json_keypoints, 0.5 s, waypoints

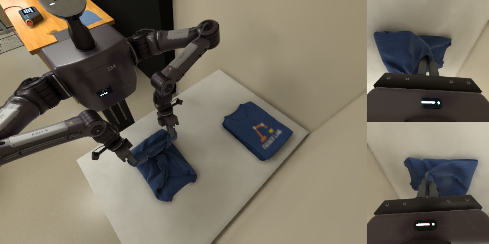R 387 -104 182, 37 14 -92, -93 1 -37, 6. L 394 113 181, 37 -14 -92, 93 0 37, 6. Base. Camera 745 -114 942, -40 35 -84, 66 75 0
{"right": {"points": [342.4, -121.0, 291.9, 398.9, -104.4, 186.5, 374.5, -104.2, 176.8]}, "left": {"points": [349.2, 129.6, 291.4, 405.9, 113.3, 186.1, 381.6, 113.2, 176.3]}, "base": [0.0, 0.0, 0.000]}

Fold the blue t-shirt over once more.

{"right": {"points": [378.3, -119.3, 270.9, 430.2, -103.5, 163.1, 404.5, -103.4, 154.1]}, "left": {"points": [382.6, 126.8, 269.3, 435.4, 111.2, 161.8, 409.5, 111.2, 152.6]}}
